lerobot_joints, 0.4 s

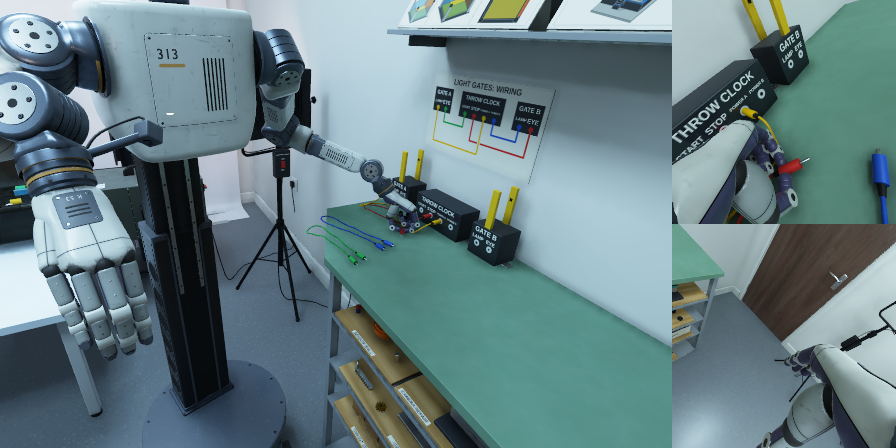R joints 40 65 -41 136 -135 84 -122, 456 -252 261, 0 0 -100, 100 0 0, 96, tips 15 -12 123, 21 106 124, 4 106 125, -13 107 122, -28 104 102. L joints -48 24 40 100 58 -31 4, 231 573 -4, 21 -16 -96, -76 -64 -6, 0, tips 18 -35 105, 19 -57 107, 6 -44 72, -10 -40 64, -21 -39 57. Torso joints 843. Base. Camera 860 -307 546, -65 61 -45, 67 74 5
{"right_j1.pos": 39.6, "right_j2.pos": 65.2, "right_j3.pos": -41.5, "right_j4.pos": 135.6, "right_j5.pos": -134.5, "right_j6.pos": 84.4, "right_j7.pos": -122.1, "right_grip.pos": 100, "right_thumb_x.pos": 14.9, "right_thumb_y.pos": -12.0, "right_thumb_z.pos": 123.1, "right_index_x.pos": 21.1, "right_index_y.pos": 105.6, "right_index_z.pos": 124.2, "right_middle_x.pos": 3.9, "right_middle_y.pos": 106.3, "right_middle_z.pos": 125.3, "right_ring_x.pos": -12.6, "right_ring_y.pos": 106.7, "right_ring_z.pos": 121.6, "right_little_x.pos": -28.2, "right_little_y.pos": 104.4, "right_little_z.pos": 102.2, "left_j1.pos": -48.5, "left_j2.pos": 24.1, "left_j3.pos": 40.0, "left_j4.pos": 100.0, "left_j5.pos": 58.5, "left_j6.pos": -31.3, "left_j7.pos": 4.5, "left_grip.pos": 1, "left_thumb_x.pos": 17.9, "left_thumb_y.pos": -34.8, "left_thumb_z.pos": 105.3, "left_index_x.pos": 19.2, "left_index_y.pos": -57.0, "left_index_z.pos": 107.3, "left_middle_x.pos": 6.2, "left_middle_y.pos": -43.6, "left_middle_z.pos": 71.6, "left_ring_x.pos": -10.0, "left_ring_y.pos": -40.0, "left_ring_z.pos": 63.5, "left_little_x.pos": -21.3, "left_little_y.pos": -39.2, "left_little_z.pos": 57.2, "t1.pos": 842.8, "forward.pos": 0.0, "left.pos": 0.0, "turn_left.pos": 0.0}

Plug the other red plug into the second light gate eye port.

{"right_j1.pos": 39.6, "right_j2.pos": 65.2, "right_j3.pos": -41.5, "right_j4.pos": 135.6, "right_j5.pos": -134.5, "right_j6.pos": 84.4, "right_j7.pos": -122.1, "right_grip.pos": 100, "right_thumb_x.pos": 14.9, "right_thumb_y.pos": -12.0, "right_thumb_z.pos": 123.1, "right_index_x.pos": 21.1, "right_index_y.pos": 105.6, "right_index_z.pos": 124.3, "right_middle_x.pos": 3.9, "right_middle_y.pos": 106.3, "right_middle_z.pos": 125.3, "right_ring_x.pos": -12.6, "right_ring_y.pos": 106.7, "right_ring_z.pos": 121.6, "right_little_x.pos": -28.2, "right_little_y.pos": 104.3, "right_little_z.pos": 102.2, "left_j1.pos": -48.0, "left_j2.pos": 23.4, "left_j3.pos": 40.0, "left_j4.pos": 101.1, "left_j5.pos": 56.6, "left_j6.pos": -32.4, "left_j7.pos": 5.9, "left_grip.pos": 0, "left_thumb_x.pos": 18.9, "left_thumb_y.pos": -45.2, "left_thumb_z.pos": 101.1, "left_index_x.pos": 20.6, "left_index_y.pos": -47.1, "left_index_z.pos": 101.6, "left_middle_x.pos": 6.3, "left_middle_y.pos": -43.6, "left_middle_z.pos": 66.9, "left_ring_x.pos": -9.9, "left_ring_y.pos": -40.0, "left_ring_z.pos": 59.0, "left_little_x.pos": -20.2, "left_little_y.pos": -40.2, "left_little_z.pos": 54.6, "t1.pos": 842.7, "forward.pos": 0.0, "left.pos": 0.0, "turn_left.pos": 0.0}
